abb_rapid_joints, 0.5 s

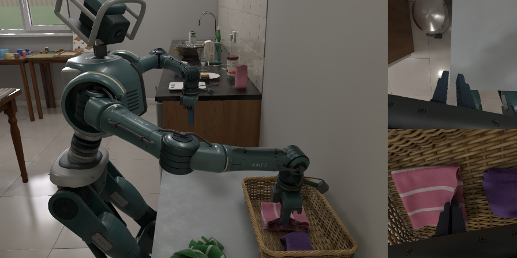R joints 75 41 -85 56 93 -77 14, 582 -321 797, 1 17 -98, 0 -98 -17, 2. L joints 94 71 -99 135 88 -86 53, 321 258 891, 0 0 -100, -18 -98 0, 16. Torso joints 341. Base. Camera 318 -1151 1395, 1 93 -36, 100 -1 -1
T_ROB_R: MoveAbsJ [75.4,40.7,-84.7,56.0,92.9,-77.2,13.6], vmax, fine, tool0;
T_ROB_R: g_MoveTo 2.4;
T_ROB_L: MoveAbsJ [94.4,71.3,-98.7,134.5,87.9,-85.7,52.7], vmax, fine, tool0;
T_ROB_L: g_MoveTo 15.5;
Set_torso [340.7];
Set_base [0.0,0.0,0.0];

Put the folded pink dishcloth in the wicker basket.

T_ROB_R: MoveAbsJ [74.6,40.9,-84.3,55.7,93.1,-76.5,13.0], vmax, fine, tool0;
T_ROB_R: g_MoveTo 14.4;
